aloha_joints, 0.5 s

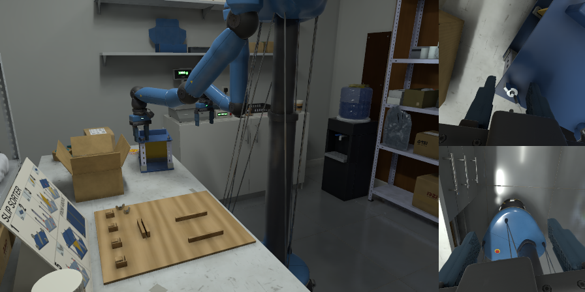R joints 52 -9 121 0 -112 0, 260 -443 187, 0 0 -100, -78 -62 0, 94. L joints -34 38 54 0 -92 -17, 553 -106 178, 0 0 -100, -78 -63 0, 43. Torso joints 774. Base. Camera 146 1368 573, 1 -96 -28, -100 -1 0
[-0.598, 0.666, 0.944, -0.002, -1.609, -0.291, 0.46, 0.900, -0.153, 2.115, -0.001, -1.960, -0.001, 1.00, 0.774, 0.000, 0.000, 0.000]

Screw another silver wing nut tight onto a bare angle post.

[-0.597, 0.663, 0.949, -0.002, -1.612, -0.165, 0.00, 0.899, -0.154, 2.115, -0.001, -1.960, -0.001, 1.00, 0.774, 0.000, 0.000, 0.000]
